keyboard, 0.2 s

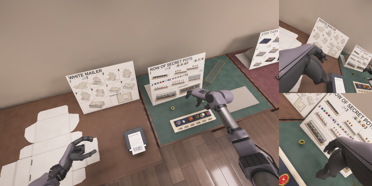R 361 782 387, 0 100 0, -59 0 81, 68, tips 15 3 126, 24 85 126, 5 88 125, -11 40 66, -27 38 59. L -225 640 83, 83 43 35, 47 -23 -85, 48, tips 15 -16 124, 23 -78 126, 5 -78 125, -11 -40 66, -27 -37 59. Base. Head -17 60. Camera 877, 0 87 50, 100 0 0

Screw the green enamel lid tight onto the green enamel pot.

R> d47 f4 w2 e7 x11 thumb 0 4 -1 index -1 -6 -1 middle 0 -6 0
